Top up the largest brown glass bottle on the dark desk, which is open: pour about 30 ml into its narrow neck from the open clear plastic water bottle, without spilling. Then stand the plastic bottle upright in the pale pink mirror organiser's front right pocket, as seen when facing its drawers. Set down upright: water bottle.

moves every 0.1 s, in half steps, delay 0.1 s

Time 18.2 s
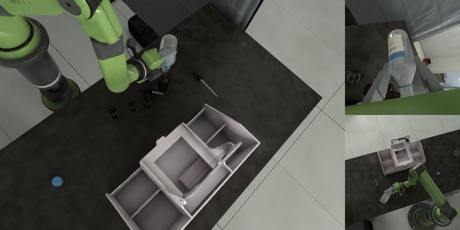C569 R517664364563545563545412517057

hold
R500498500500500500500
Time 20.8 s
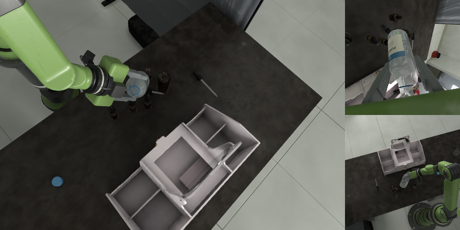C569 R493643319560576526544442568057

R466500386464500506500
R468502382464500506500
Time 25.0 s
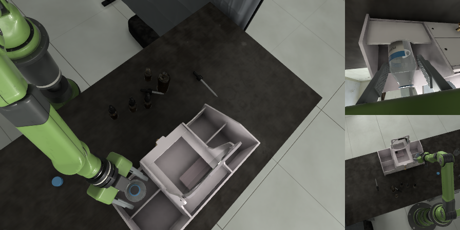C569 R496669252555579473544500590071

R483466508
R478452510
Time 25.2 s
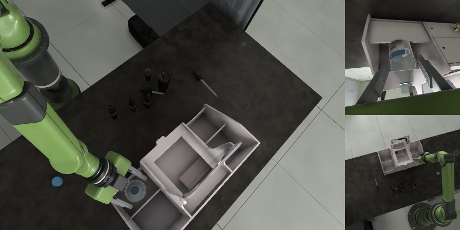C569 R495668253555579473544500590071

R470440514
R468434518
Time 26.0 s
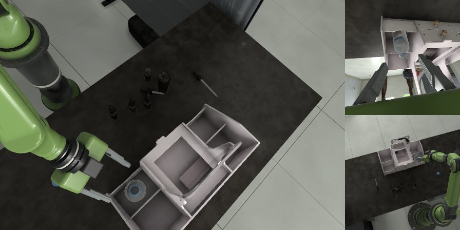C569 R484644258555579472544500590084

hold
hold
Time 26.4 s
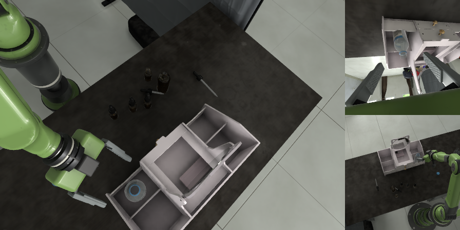C569 R483642259555579473544500590104

hold
hold
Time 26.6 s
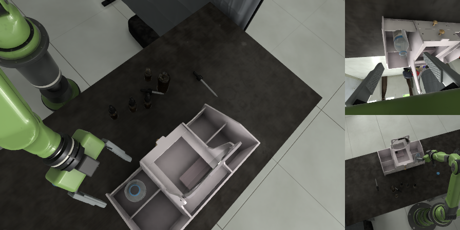C569 R483642259555579473544500590104

hold
hold
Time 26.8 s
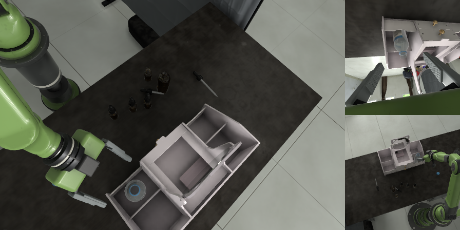C569 R483642259555579473544500590104

hold
hold
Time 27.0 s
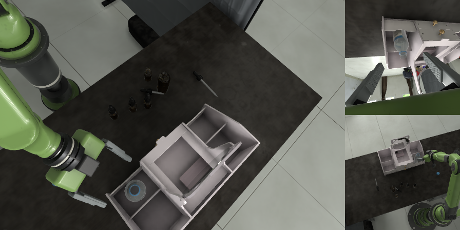C569 R483642259555579473544500590104

hold
hold
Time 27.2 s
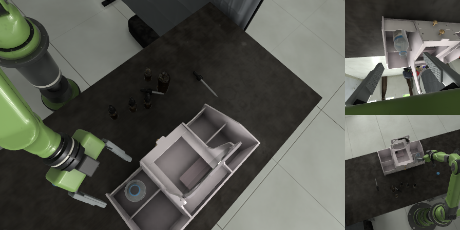C569 R483642259555579473544500590104

hold
hold
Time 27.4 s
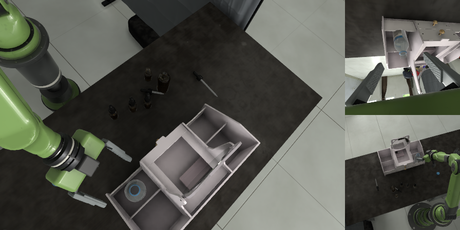C569 R483642259555579473544500590104

hold
hold
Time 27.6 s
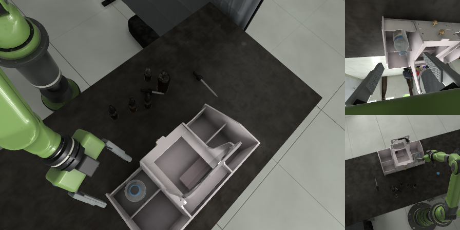C569 R483642259555579473544500590104

done
